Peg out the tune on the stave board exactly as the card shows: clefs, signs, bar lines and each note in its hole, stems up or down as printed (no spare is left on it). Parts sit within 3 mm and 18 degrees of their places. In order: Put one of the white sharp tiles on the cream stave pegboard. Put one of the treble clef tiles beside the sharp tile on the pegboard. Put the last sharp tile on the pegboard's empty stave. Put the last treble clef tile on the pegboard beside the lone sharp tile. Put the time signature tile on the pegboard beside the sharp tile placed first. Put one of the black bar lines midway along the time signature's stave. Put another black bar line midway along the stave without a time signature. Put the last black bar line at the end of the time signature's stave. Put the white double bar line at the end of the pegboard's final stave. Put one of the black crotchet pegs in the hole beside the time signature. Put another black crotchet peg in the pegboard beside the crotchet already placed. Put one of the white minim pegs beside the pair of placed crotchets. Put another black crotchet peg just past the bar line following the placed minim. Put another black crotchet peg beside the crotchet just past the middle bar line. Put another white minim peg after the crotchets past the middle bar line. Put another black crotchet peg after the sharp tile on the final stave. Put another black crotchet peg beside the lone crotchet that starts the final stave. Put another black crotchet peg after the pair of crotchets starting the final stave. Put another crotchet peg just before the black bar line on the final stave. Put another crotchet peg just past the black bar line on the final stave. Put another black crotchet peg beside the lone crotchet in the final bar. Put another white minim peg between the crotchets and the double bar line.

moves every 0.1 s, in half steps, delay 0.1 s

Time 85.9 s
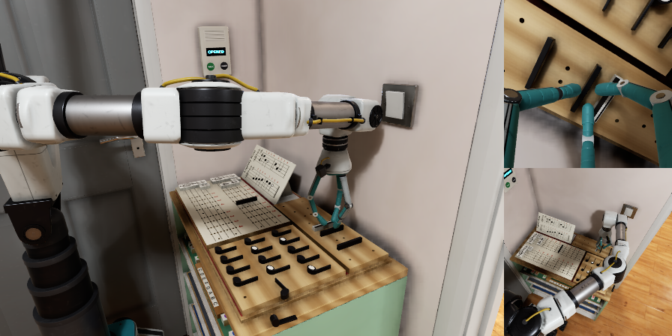C520 R551600421500600499459500591020t500484699i514508700m486508699e485515362

R496522501
R498514501
hold
hold
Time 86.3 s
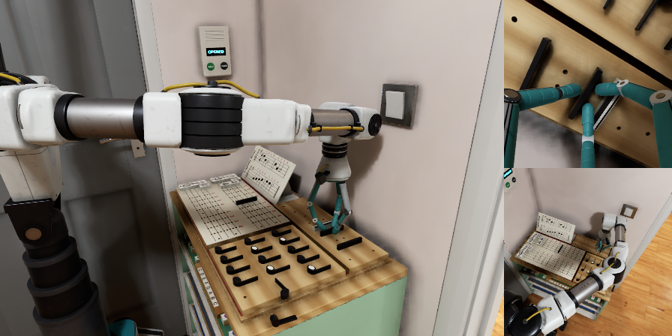C520 R551605421500600500459500591020t500484699i514508700m486508699e485517362

hold
Rt500505500i496497500m504498500
hold
Rt500505500i496497500m504498500
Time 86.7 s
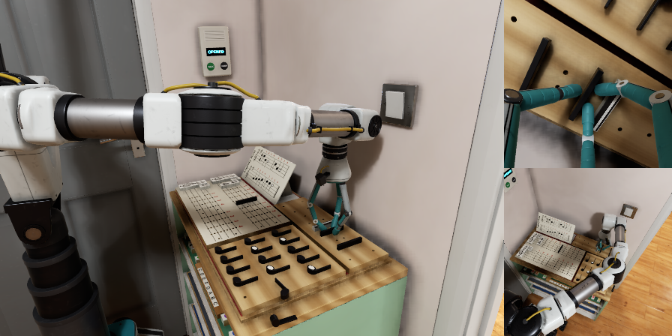C520 R551605421500600500459500591015t500486699i513507700m488507699e485517362

Rt500505500i495497500m504498500
Rt500500499i495497500m504497500
Ri495497500m500499500
Rt500500499i494496499m499500500
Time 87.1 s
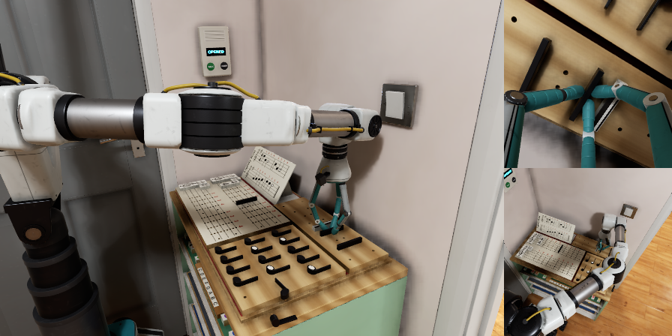C520 R551605421500600500459500591009t500488700i508505700m492505700e485517362

Rt500509498i493495497m507496497
Rt500515495i485490492m516490493
Rt500520493i479487488m522487489
R496494501i480486489m519487491
